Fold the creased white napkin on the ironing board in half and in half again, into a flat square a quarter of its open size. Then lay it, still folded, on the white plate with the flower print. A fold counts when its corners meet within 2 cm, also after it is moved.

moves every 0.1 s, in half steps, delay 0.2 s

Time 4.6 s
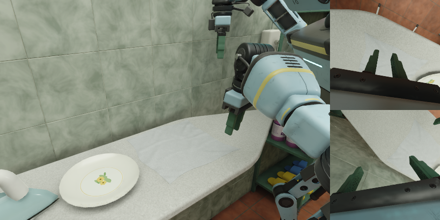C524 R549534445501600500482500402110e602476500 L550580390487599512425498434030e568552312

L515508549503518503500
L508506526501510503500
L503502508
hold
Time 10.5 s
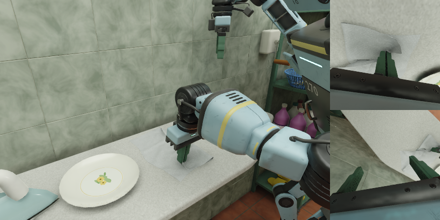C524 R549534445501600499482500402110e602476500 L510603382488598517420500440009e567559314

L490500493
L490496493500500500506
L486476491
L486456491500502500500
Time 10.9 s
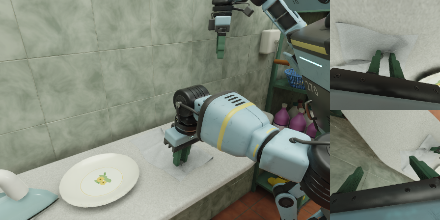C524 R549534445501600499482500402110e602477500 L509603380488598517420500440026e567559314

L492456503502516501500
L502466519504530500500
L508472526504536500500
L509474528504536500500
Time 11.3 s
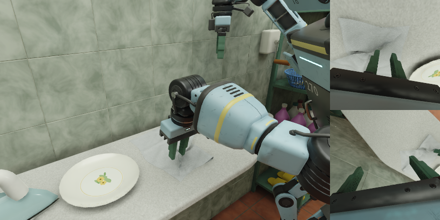C524 R549534445501600500482500402110e602477500 L507594381490598520414501449026e566556316

L509476528504536500500
L511478529504536500500
L510478531506536501500
L510480531507536499503
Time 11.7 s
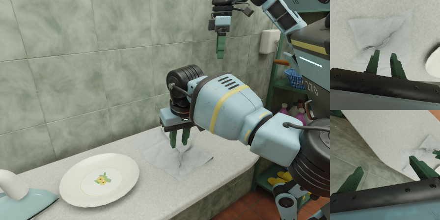C524 R549534445501600500482500402110e602477500 L509588388496597526403502477026e563554319

L511482534505536498500
L511484534504536500500
L511486534506536501500
L512486532506536501500
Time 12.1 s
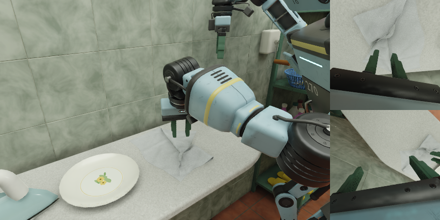C524 R549534445501600500482500402110e602477500 L511585394503596529400503501029e561554324

L513488534504536500500e488490525
L513492534504536500500
L514494537504536500500
L513496534506536501500
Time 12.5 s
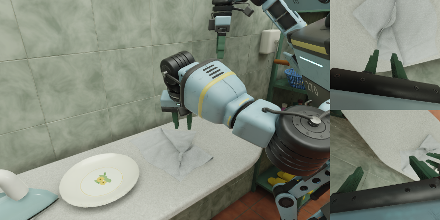C524 R549534445501600500482500402110e602476500 L514582401511594531404502528029e558552329

L513496534506536501500
L513500534505536498500
L513504534505536498500
L511510534504536500500
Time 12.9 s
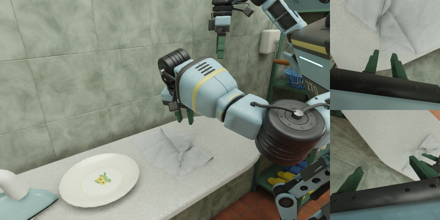C524 R549534445501600500482500402110e602476500 L517582409520593531415501553029e555552337

L512514532506536501500
L511516529506534501500
L510516522504528500500
L507512514502520501500
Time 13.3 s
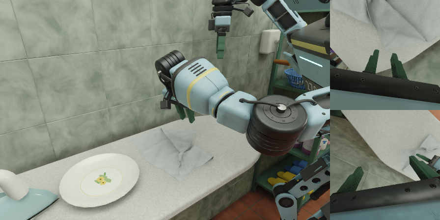C524 R549534445501600500482500402110e602476500 L519585416529592528434497575029e554553344

L504508506502510501500
L501502503
L500500500500500500500
hold
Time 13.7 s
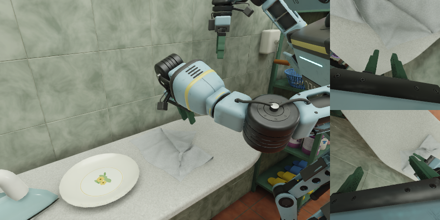C524 R549534445501600500482500402110e602476501 L520586418530591527440496580029e553554347

L502502501500498500500
L508508506500486500500
L513518510500474500500
L516524512500468500500e508518473
L515526511500468500500
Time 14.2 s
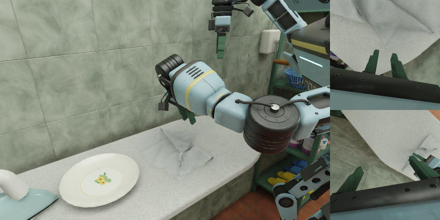C524 R549534445501600499482500402110e602476501 L521587419529591529435497576029e554556345

L515528511500468500500
L513530510500468500500
L510530507500468500500
L506530505500468500500
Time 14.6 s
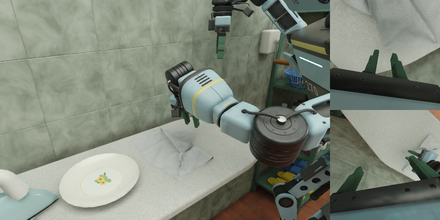C524 R549534445501600499482500402110e602477501 L524593421521591535418497558029e556561340

L505532504500468500500
L503534503500470500500
L499532502500480500500
L500528500
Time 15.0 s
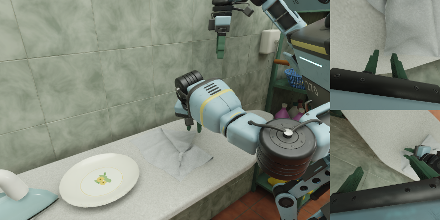C524 R549534445501600499482500402110e602477501 L526600422512592538407497536029e559565336

L500518500
hold
hold
hold
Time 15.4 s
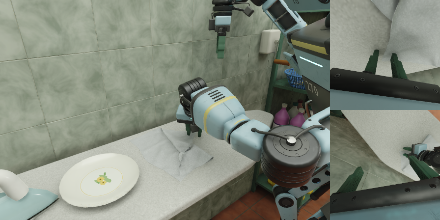C524 R550534445501600499482500402110e602477501 L526603423510591540405497531029e560567336

L497512501500502500493
L495510502500502500486
L488510503499500502500
L489510504499500502492
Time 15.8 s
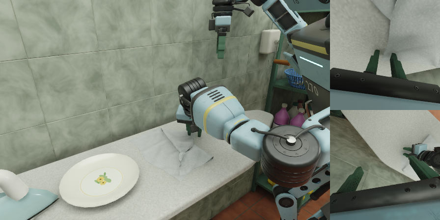C524 R550534445501600500482500402110e602477501 L525603423510591540405497531015e560567336

L489510504
L495510502498500499495
L492510503
L492510503
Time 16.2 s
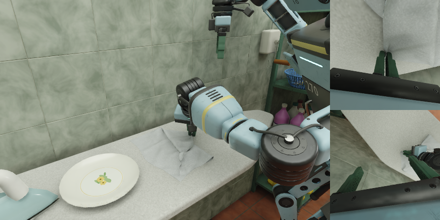C524 R550534445501600500482500402110e602477501 L524603423509591540405496531002e559566337

L492510503
L491506500500500500500
L478488494502488501500
L460466491504476500500
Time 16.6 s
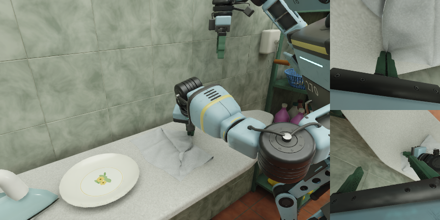C524 R550534445501600500482500402110e602477500 L522603424509591540405496530002e559566338

L452450489506472501500
L455452488506472501500e494474493
L473474492502482501500
L488490497
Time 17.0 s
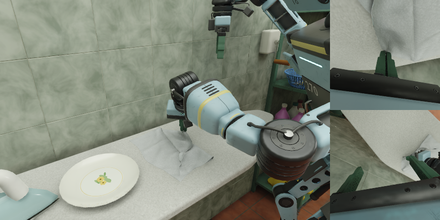C524 R549534445501600499482500402110e602476501 L513595421501590544401496512002e558562337

L499502502500498500500
hold
hold
L481482493503488499500
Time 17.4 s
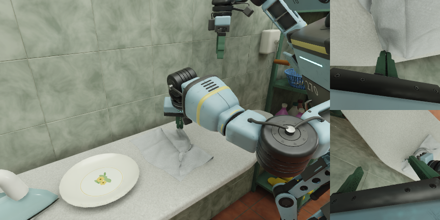C524 R549534445501600500482500402110e602476501 L512594421499590544400495508002e558562337

L461468489504476500500
L452464489506472501500
L454470490506470501500
L455474488506470501500
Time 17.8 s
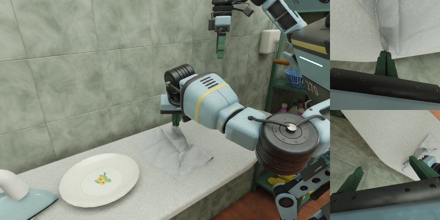C524 R549534445501600500482500402110e602476501 L505588419493588546400496494002e557559337

L451482486505470503500
L445492486504470502500
L439502485504470500500
L439510485506470501500
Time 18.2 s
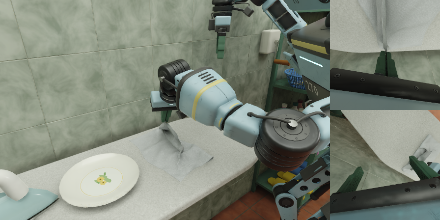C524 R549534445501600500482500402110e602476501 L495584417482587547404496472002e556557337

L442518482506470501500
L446524484505470503500
L449530485505470503500
L455538488504470500500
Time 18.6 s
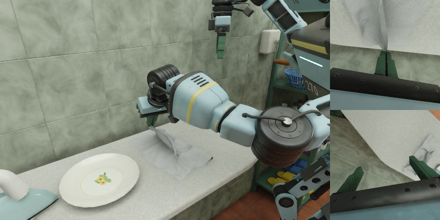C524 R549534445501600500482500402110e602476501 L482588413472584546413497451002e556558340

L461542489504470500500e501510507
L469546490505470503500
L476544491505472503500
L487532494504482502500
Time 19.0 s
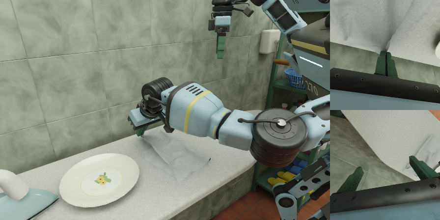C524 R549534445501600500482500402110e602477501 L473597411462583541426499433002e556561342

L496518498500492500510
L497508497500498500508
L494502493500500500511
L492500490
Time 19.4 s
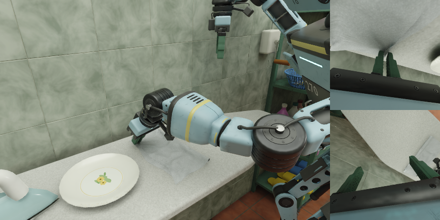C524 R549534445501600499482500402110e602477501 L471601410458582539432500427010e557563343

L491496491500500500514
L486476491
L485458489498502499504
L500458487493514501500
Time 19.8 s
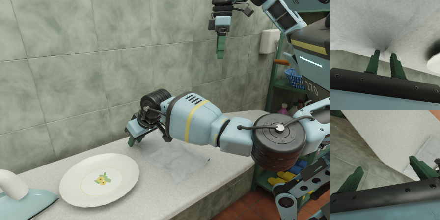C524 R549534445501600500482500402110e602477501 L469600408458582539432500427026e556562343

L515472487486526502504
L522480486481532502500
L522482486481532502503
L524484487481532502500
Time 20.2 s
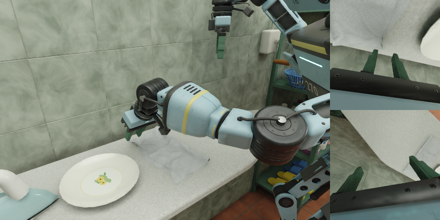C524 R549534445501600500482500402110e602477501 L471593405463585538421493439034e555558342

L524484487481532502504
L523484484482532501500
L525486485482532501504
L525486483481532502500
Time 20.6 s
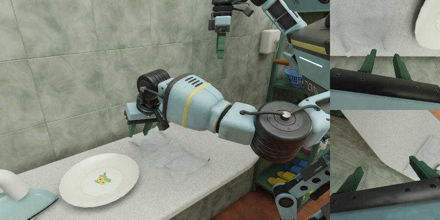C524 R549534445501600499482500402110e602477501 L477589401471590533408484464045e555554340

L525486483481532502504
L524486482483532503500
L524488482481532502504e500480487
L525488483481532502500
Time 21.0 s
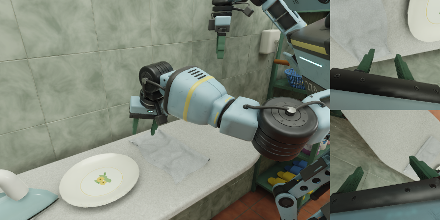C524 R549534445501600499482500402110e602477501 L481586398476593528403479487049e555552337

L525488483482532501503
L525490483482532501500
L524490482481532502504
L524492480483532503500
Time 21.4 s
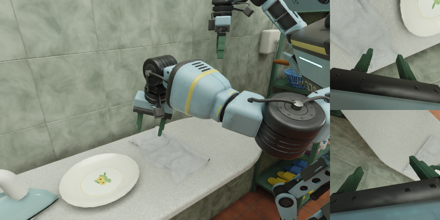C524 R549534445501600499482500402110e602477501 L487584394480596520404477513056e555548334

L524492480483530503500
L526494481481532502500
L526494481481532502500
L525494479481532502500
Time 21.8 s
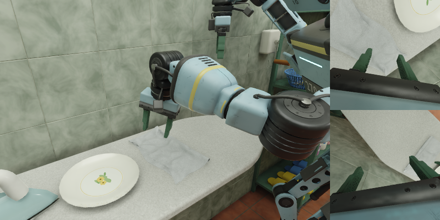C524 R549534445501600499482500402110e602477501 L492582390482598512410478539060e556546331

L524496480481530502500
L526498481481532502500
L524500482484530501500
L514500489489518499500
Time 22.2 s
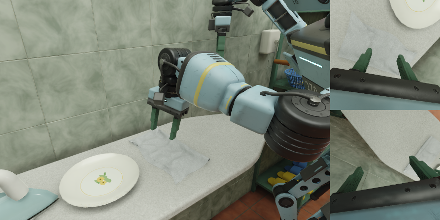C524 R549534445501600499482500402110e602477501 L498581386481598503423484562060e558545327

L504500495496506500500
hold
hold
L510502492493512501500
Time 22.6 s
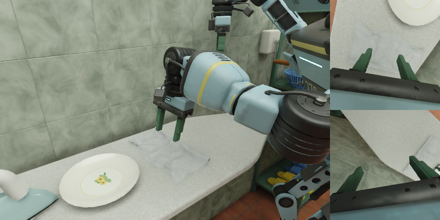C524 R549534445501600499482500402110e602477501 L500581384481598499428487568060e558545326

L520506485486526502500
L518506484486526502500e508492484
L513504491491518500500
L506502496496510500500
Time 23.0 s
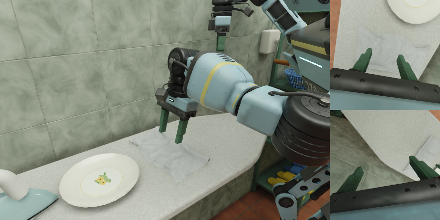C524 R549534445501600499482500402110e602477501 L503582382479598495439491578060e559544324

L503504499
hold
hold
L516512483496498498494
L532526464495498497488
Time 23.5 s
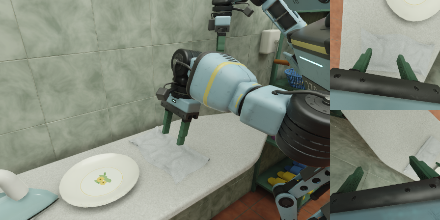C524 R549534445501600500482500402110e602476501 L504583381479598494442493581060e559544323

L537536458495500496500
L536538459495500496495
L534544465494500495500
L529548470494500495500
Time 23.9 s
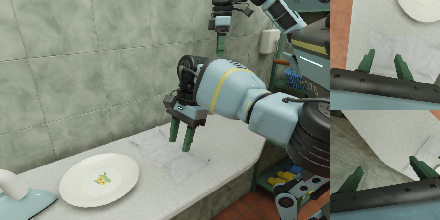C524 R549534445501600500482500402110e602476501 L511589374482598490442497581043e564547315

L522552475494500495500
L515554481495498497500
L509546489496498498500
L503534497
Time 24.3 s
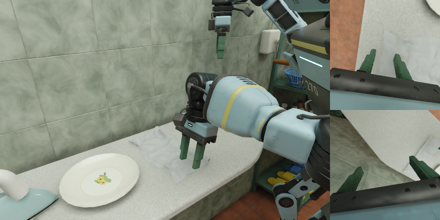C524 R549534445501600499482500402110e602476501 L516600368485598485441503581043e567551311

L499518502
L500512500
hold
hold
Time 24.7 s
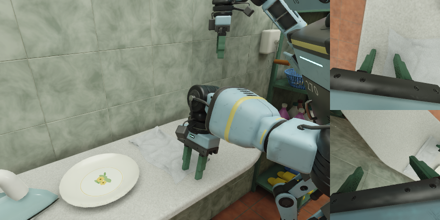C524 R550533445501600499482500402110e602476501 L517604368484598485441503580042e568552311

L499510506
L498508514
L497508521
L496508518500502500500
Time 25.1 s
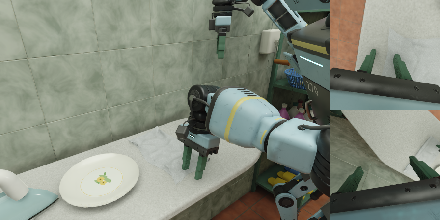C524 R550534445501600500482500402110e602476501 L516604369484598485441503580042e567552312

L499508511508502506500
L500508504516500509500e516496474
L500508500512500508500e515498478
L500508500
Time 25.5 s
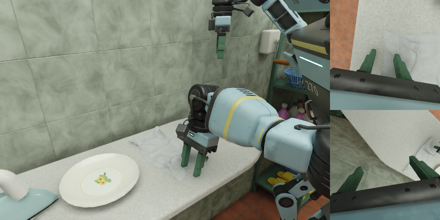C524 R549534445501600500482500402110e602477501 L516604371480598491441496581043e568552311

hold
hold
L502496496496500494500
L502486490489500491500
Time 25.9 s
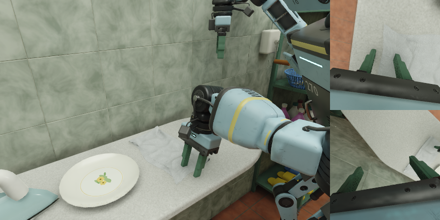C524 R549534445501600499482500402110e602477501 L516604371479597492441494581043e569552310

L502486481485500489500
L505498476484500488500
L503510484488500492500
L500516496
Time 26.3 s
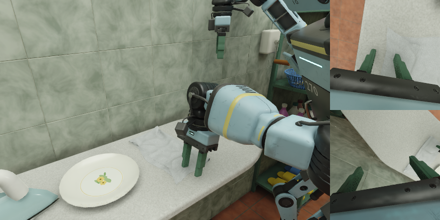C524 R549534445501600499482500402110e602477501 L517602367487598482441507581043e567551312

L499512506
L499510511
L498510514
L497510516
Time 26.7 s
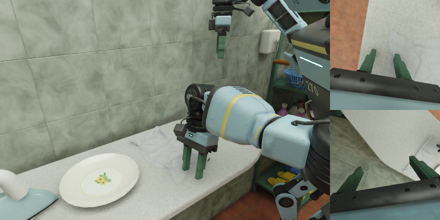C524 R550534445501600500482500402110e602477501 L517603368488597480441509580042e566551314

L496510518
L497510516
L499508511
hold
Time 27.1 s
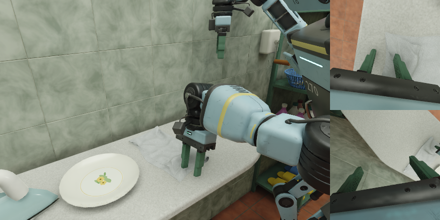C524 R550534445501600500482500402110e602477501 L516603370488597480441509580042e564552316

hold
hold
L498502504507502503500
L497496505516502509500
L496502505518500513500
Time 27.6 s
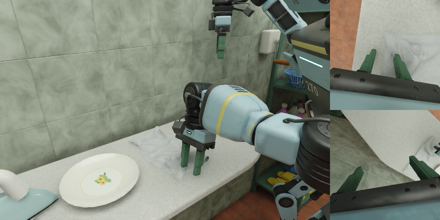C524 R549534445501600499482500402110e602477501 L516603371487597481441508580043e565552315

L495512506515500511500
L497512505508500506500
hold
hold
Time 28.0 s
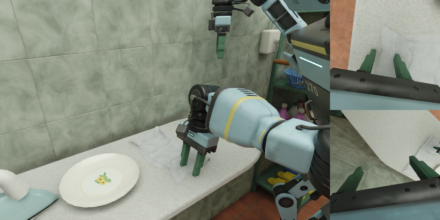C524 R550533445501600500482500402110e602477501 L515604372479598492441494581043e568553311

L499498497497500497500
L499488488494500493500
L496486476490500493500
L496496472490500493500
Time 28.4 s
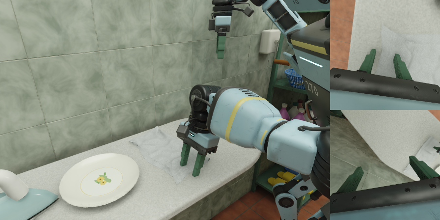C524 R549534445501600500482500402110e602477501 L515603371481598490441497581043e567552312

L498510481494500495500
L499518493
L500514504
L503508512
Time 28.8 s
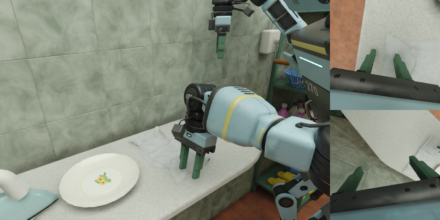C524 R549534445501600500482500402110e602477501 L515603367486598485441504581043e567552312

L503508517502500501500
L505508518
L505510518504500502500
L505510518504500502500
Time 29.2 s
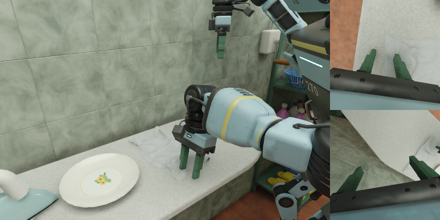C524 R549534445501600500482500402110e602477501 L515604369484598486441502581043e567552313

L504510511505502503500
L502508505505502503500
L502508501504500502500
hold
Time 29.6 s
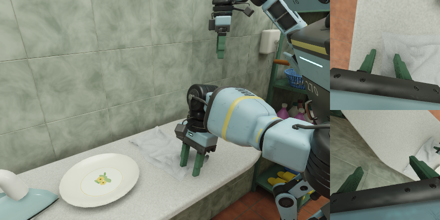C524 R549534445501600499482500402110e602477501 L515604372482598489441498581043e567553312

hold
L499508506502500501490
L496508509504500502479
L493508515
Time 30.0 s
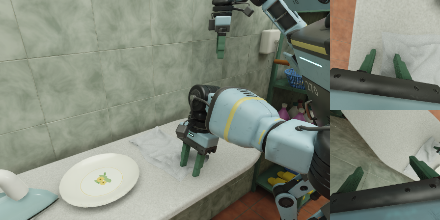C524 R549534445501600499482500402110e602477501 L515604372481598490441497581040e568553312

L492508512504500502486
L491508514e495496506
L493508510502500501495
L491508511502500501495
